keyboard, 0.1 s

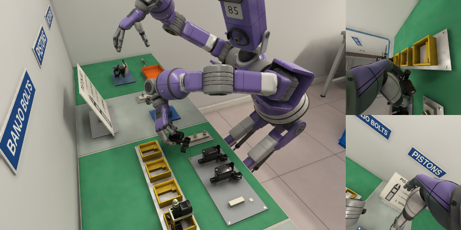R -173 309 891, 0 100 0, -94 0 -34, 96, tips 15 -12 123, 21 106 124, 4 106 125, -13 107 122. L -19 613 674, 60 78 -17, 32 -5 95, 47, tips 16 -14 124, 24 -75 125, 6 -77 125, -10 -42 57. Base. Camera 1491, -2 59 80, 100 4 0

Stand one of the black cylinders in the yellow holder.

L> a2 r6 s3 i2 e2 j3 x15 ring 0 -2 -1
